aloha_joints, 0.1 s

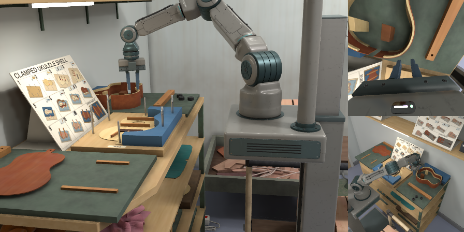R joints 58 54 59 85 -48 69 -101, 592 -228 996, 0 0 -100, -94 -34 0, 25. Torso joints 564. Base. Camera 81 1357 1346, 20 -94 -28, -98 -20 -4
[1.005, 0.938, 1.029, 1.485, -0.835, 1.203, -1.759, 0.23, 0.564, 0.000, 0.000, 0.000]

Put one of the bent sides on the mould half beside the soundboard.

[1.007, 1.011, 1.006, 1.328, -0.853, 1.258, -1.939, 0.23, 0.564, 0.000, 0.000, 0.000]
